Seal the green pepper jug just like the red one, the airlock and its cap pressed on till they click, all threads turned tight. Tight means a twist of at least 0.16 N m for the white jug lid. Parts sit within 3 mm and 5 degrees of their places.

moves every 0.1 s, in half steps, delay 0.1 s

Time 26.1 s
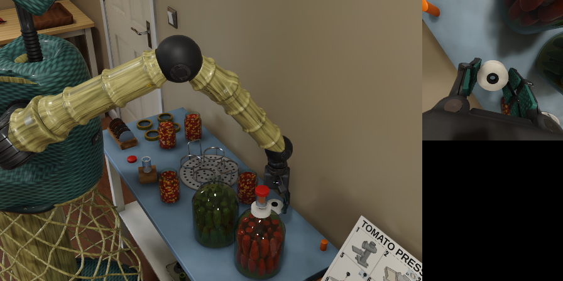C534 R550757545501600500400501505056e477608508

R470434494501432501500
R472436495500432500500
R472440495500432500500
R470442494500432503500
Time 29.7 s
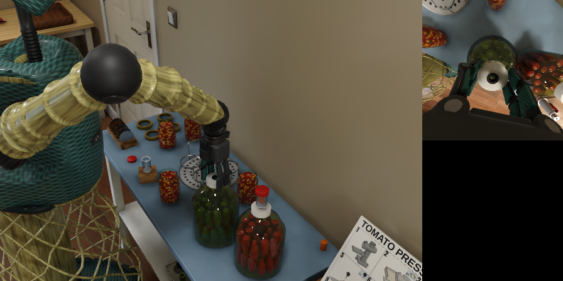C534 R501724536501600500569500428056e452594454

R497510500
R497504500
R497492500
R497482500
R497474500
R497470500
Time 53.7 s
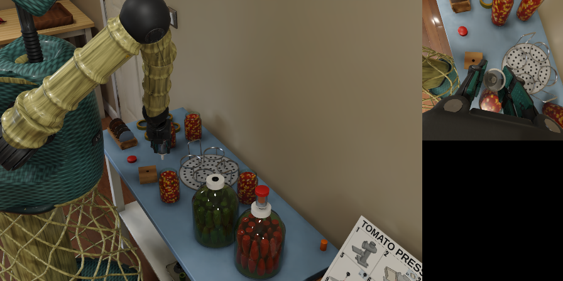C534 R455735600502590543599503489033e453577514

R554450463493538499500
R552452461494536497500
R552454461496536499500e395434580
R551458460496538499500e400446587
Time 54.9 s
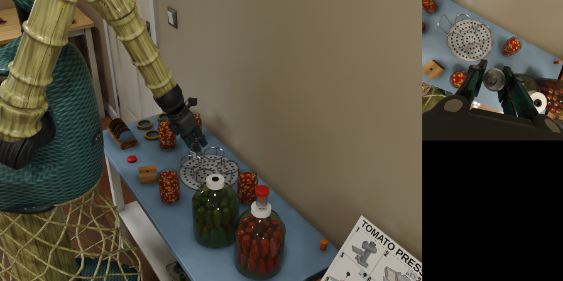C534 R487712566536591522556497418033e425556506

R536474421504536493500e491504410
R538472415503536491500e486504413
R540474414505534491500e485506420
R538478418505530491500e485508426
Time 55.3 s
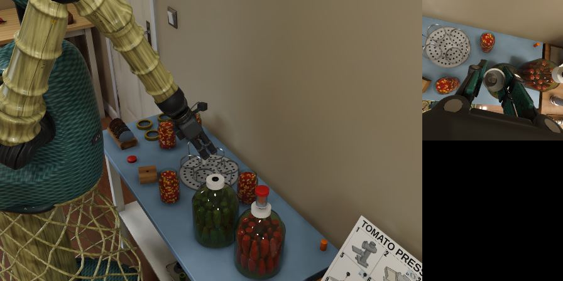C534 R495706548546588514532499405033e423557487

R529490440503522494500
R519504463501514496500
R509506484
hold
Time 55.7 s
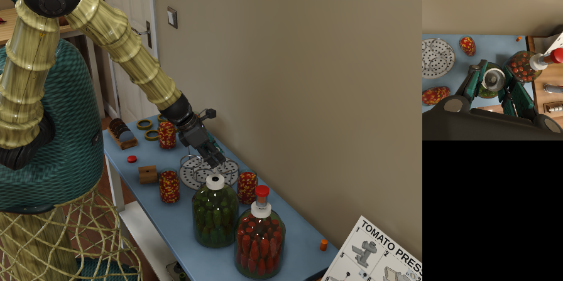C534 R501705537551586510518501402033e423560477

hold
hold
hold
hold
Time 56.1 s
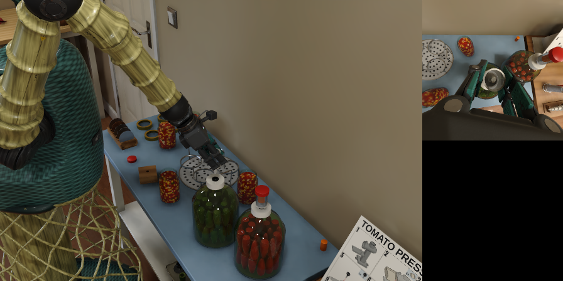C534 R501705536551585509518500402033e423560477

R500508497
R500518497
R500522497
R500520497
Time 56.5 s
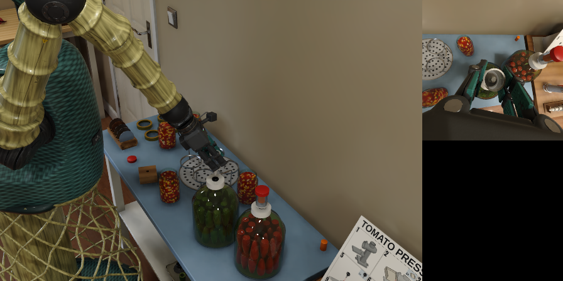C534 R501708536551586509518500402033e427563474

R500516500
R499518501
R499518501
R500520500
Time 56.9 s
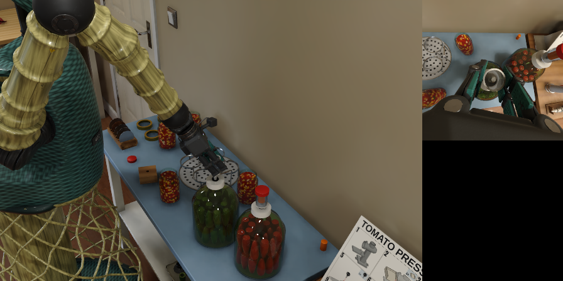C534 R501712536551585509518500402033e431567471

R500520500
R500518500
R500518500
R500516500
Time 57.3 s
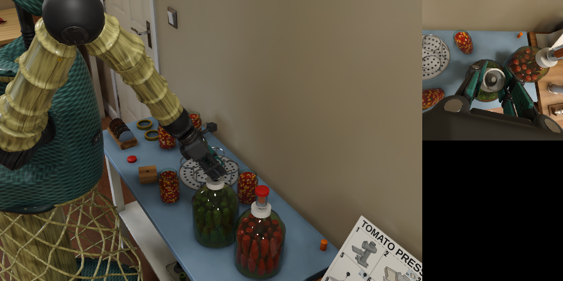C534 R501716536551585510518500402033e435571468

R500516500
R500518500
R500514500
R500508500
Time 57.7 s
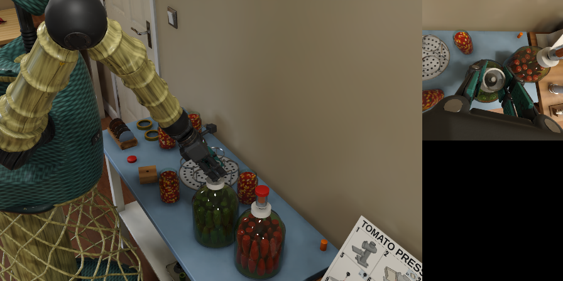C534 R501716536552585510518501402033e435572467

R500502500
R500496500e493488516
hold
R500494500
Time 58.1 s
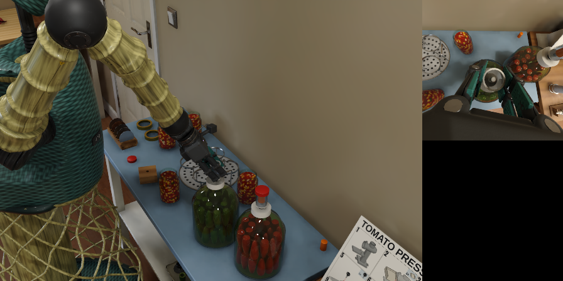C534 R501716536551585510518501402032e435571469

hold
hold
R500500500500500500500
hold
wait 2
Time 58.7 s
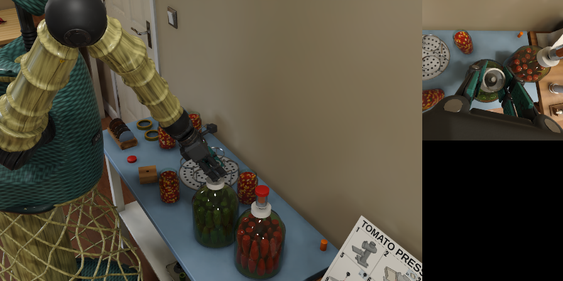C534 R501716536551585510518501402032e435570469

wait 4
R500500500500500500525
hold
hold
hold
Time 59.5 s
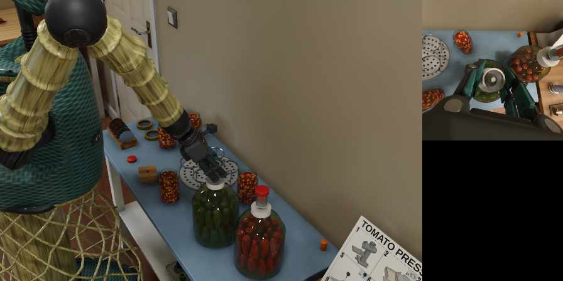C534 R501716536551585510517501402057e435571469

R499496501
R494480500
R497464500
R520456502499502499500
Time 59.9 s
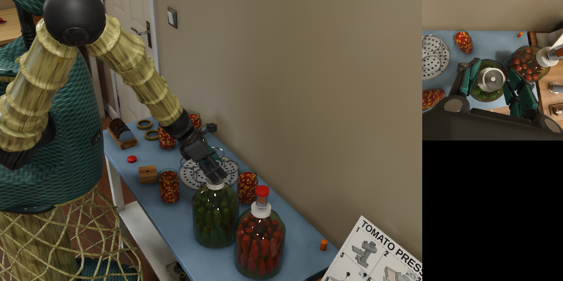C534 R501713536551585510518501402058e431567470

R547466506499506501494
R574498509500512503500
R592528512499518501500e562520566
R598546509499524501500
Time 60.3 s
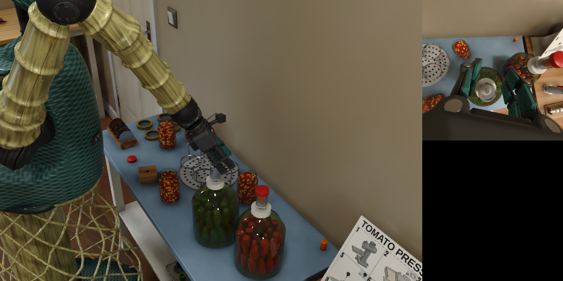C534 R513709537551586506511500401052e435565485

R595548510499526501500
R591548508499528501500
R589552507499530499500
R589556501499530499500e574562550
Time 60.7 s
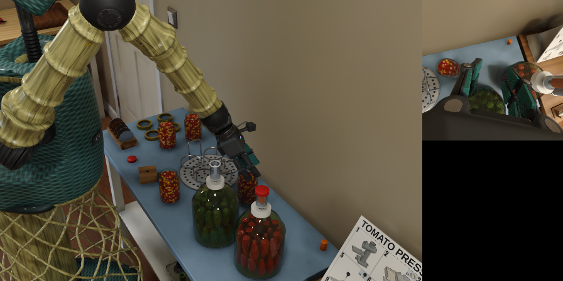C534 R533720539549587495491499400052e451576496

R588560494499532499500
R584558480497532497500
R581558466497532494500
R581556461497532494500
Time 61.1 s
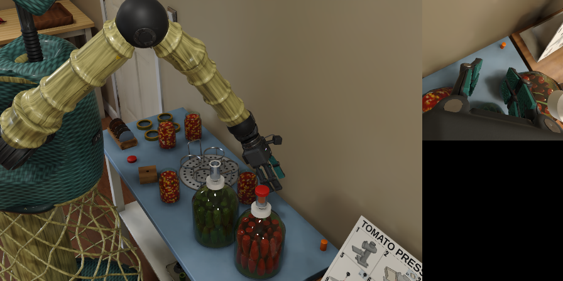C534 R552733537547586482468498405052e466591504

R579556459497532494500
R581554458497530492500
R581554458497528492500
R578556455496526493500e546584515
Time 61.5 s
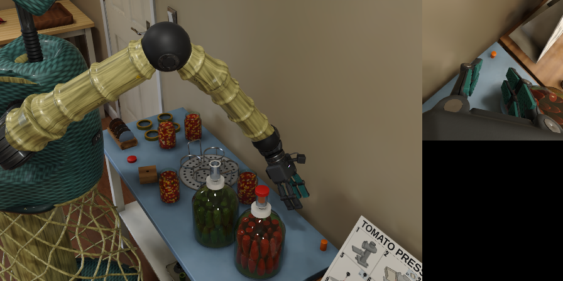C534 R570745528545584470446498416052e477608506

R575560458496524493500e542586517
R567564464498520493500e537586513
R553562467498516493500e531580507
R533550476497510494500e521560506
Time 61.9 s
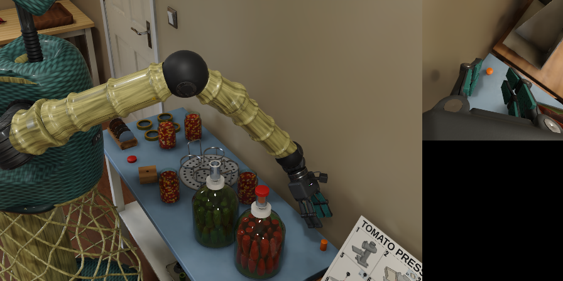C534 R586758520542582461433499426052e486627508

R515536487e513538507
R504518496
hold
hold
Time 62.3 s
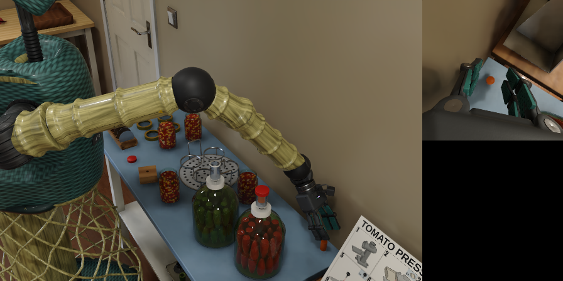C534 R589765518542581459431500428052e487632509

hold
R500500497500502500486
R501506496
R501516496
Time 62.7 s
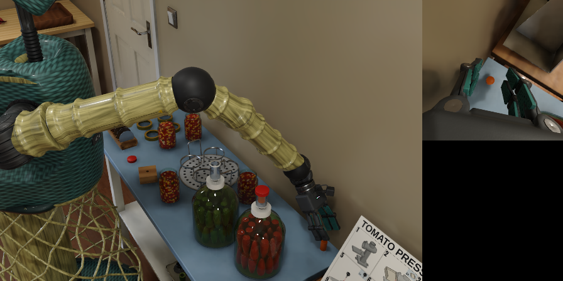C534 R589765517542581459430500428039e487633509

R504526493
R505530491
R503526491
R503518494
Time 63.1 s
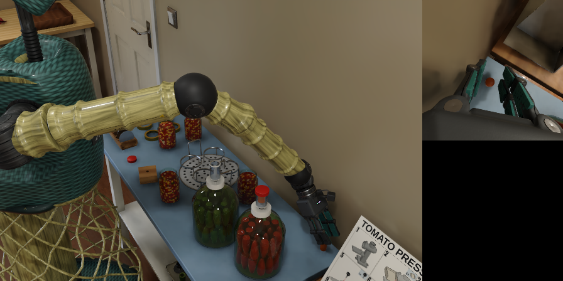C534 R590770516542581459430500428038e489638508

hold
R500504500
R500500500500500500462
hold
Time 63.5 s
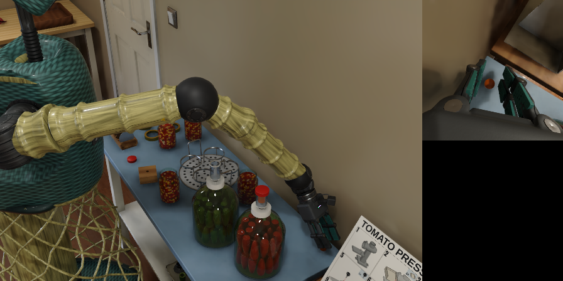C534 R591772515542581459430500428038e489639508

hold
hold
hold
hold
R497482500
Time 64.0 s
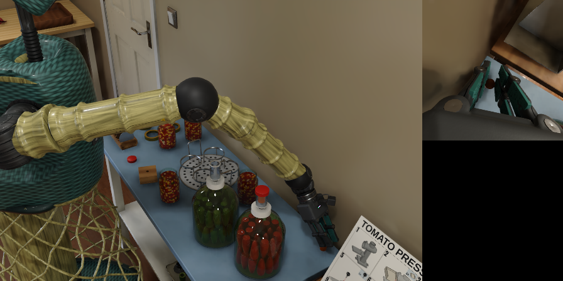C534 R591772515542581459430500428020e489639508

R493462502500498500500
R478438506501494501500
R461420510501490501500e470410494
R449410513503486503500
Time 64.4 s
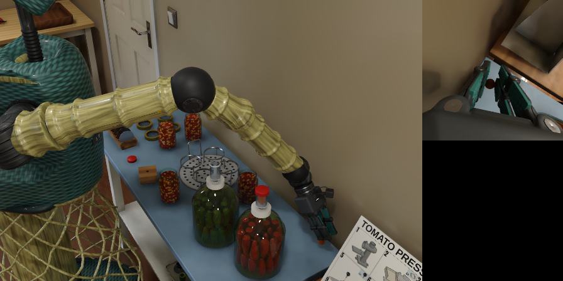C534 R586760516544581461433500425020e485625507

R441406516502482504500
R438408516502478504500
R438410516502476504500
R438410516503474506500
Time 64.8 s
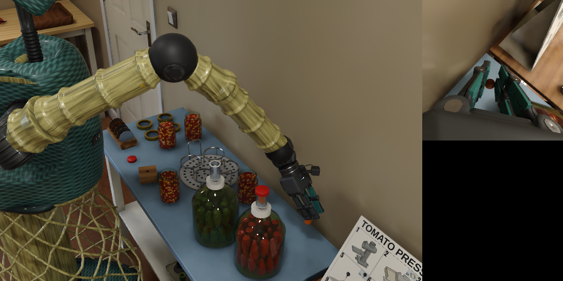C534 R573740519548582469446500416020e474603502

R434412518503474506500e435410464
R431414518502472504500
R429416521500470503500
R424422520501470501500
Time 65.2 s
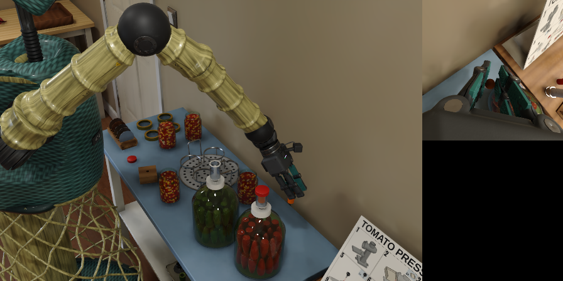C534 R558721523551584481466500406020e459584495

R420426518501470501500
R416432523501470501500
R412436524500470500500e417440466
R407444526501472499500e416444470
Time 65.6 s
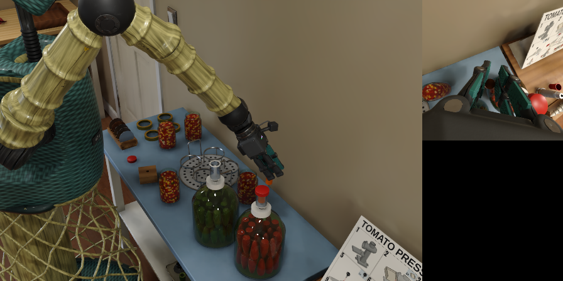C534 R540706527555583493487500401020e441569487

R402448526501472499500
R400454525500474497500
R400460525500476497500
R405464526500478497500
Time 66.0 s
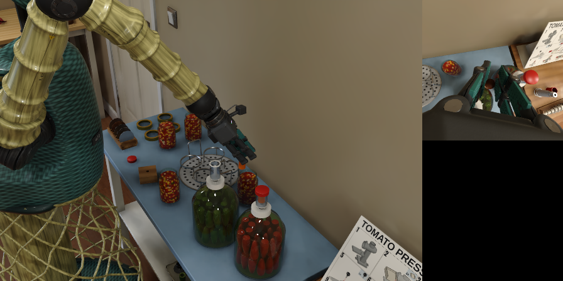C534 R518696532558582504507500400020e423560479

R412470524500482500500
R434486518500488500500
R459500511500492500500
R485506505
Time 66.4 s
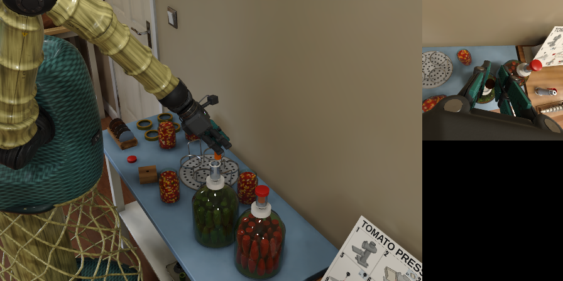C534 R503692536558581510517500401020e413556473

R496502502
hold
hold
R499510499
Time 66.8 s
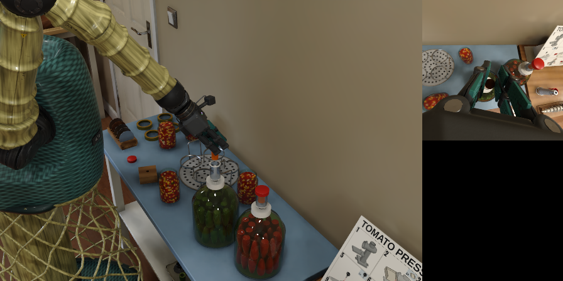C534 R503692536558581510517500401020e413556473

R499520499
R499522499
R500522500
R499522501
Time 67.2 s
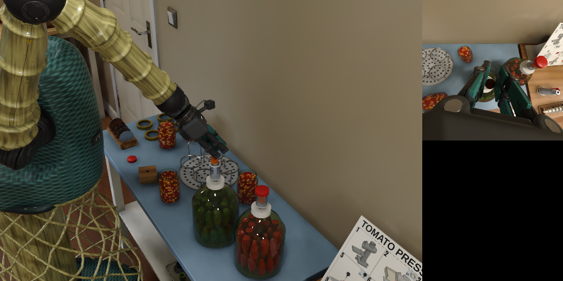C534 R502697536558581510517500401020e418560470

R500522500e525518488
R501524499e525518488
R500522500e522518488
R499516501e518514489
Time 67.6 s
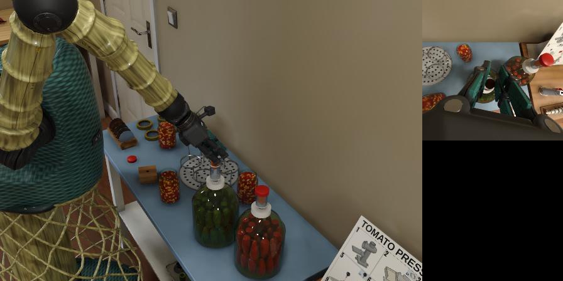C534 R503702536558581510517500401020e423564467

R500510500e511510494
Re507504498
R499502501
hold
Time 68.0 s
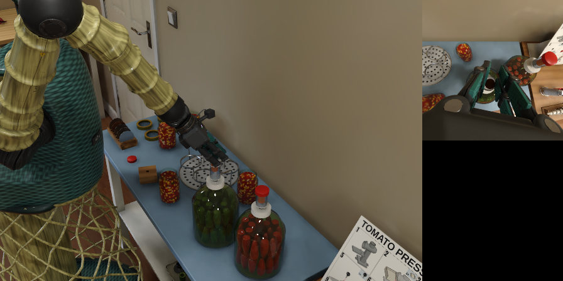C534 R503703536558581510517500401020e425565466

hold
R501500501
R502498504
hold
R501498501500500500520
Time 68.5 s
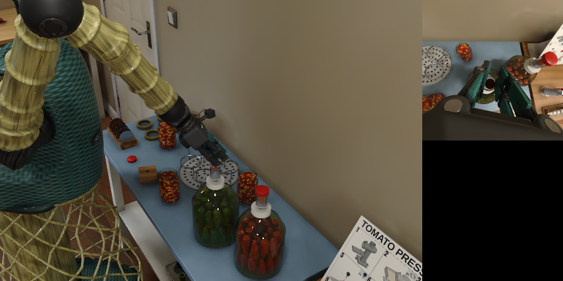C534 R503703536558581510517500402020e425564467

hold
hold
hold
R500498503
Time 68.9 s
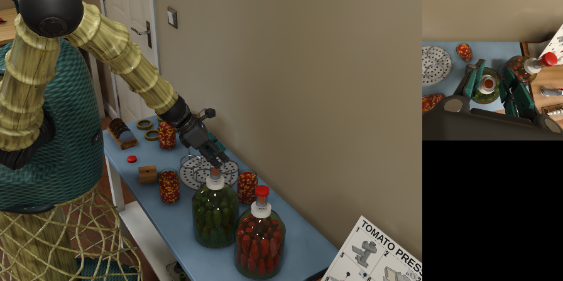C534 R503703536558581510517500402040e425564467

R499484507
R495470517500498500528
R485470549499494501500
R477480583497488503500
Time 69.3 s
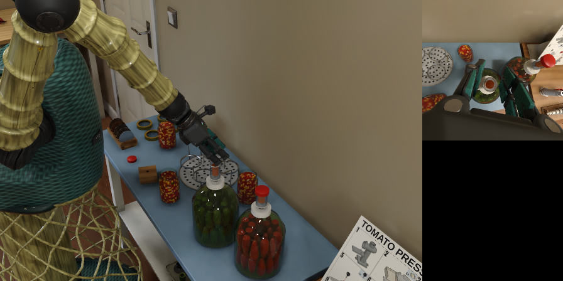C534 R502698539557581511518500402052e421560473

R474490601496484504500e499474592
R467498606496482504500e500478593
R455500603496480504500
R447500598497478506500e498488567
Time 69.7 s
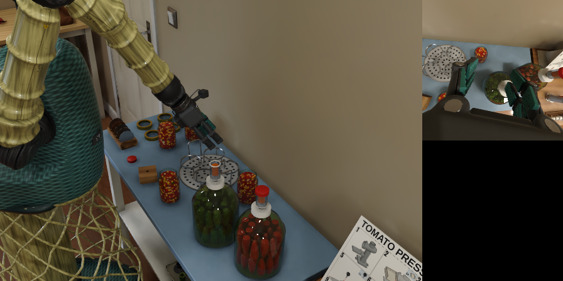C534 R495697561554583514530497405068e420555493

R441502595497476506500e515504525
R437502591497474506500e519508515
R435504587499474507500e515504525
R429504587499474507500e533516509
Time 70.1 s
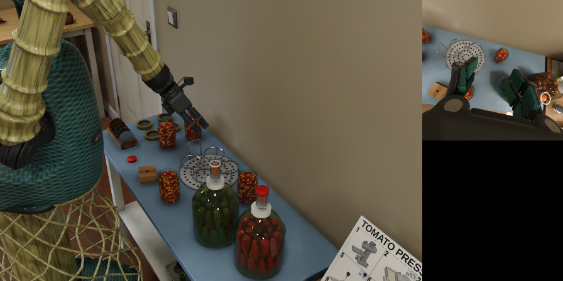C534 R482697581547586521546496411068e422555501

R427512587499472504500e543522510
R429524579499470504500e537518534
R429538576500470506500e537518551
R427546575502470504500
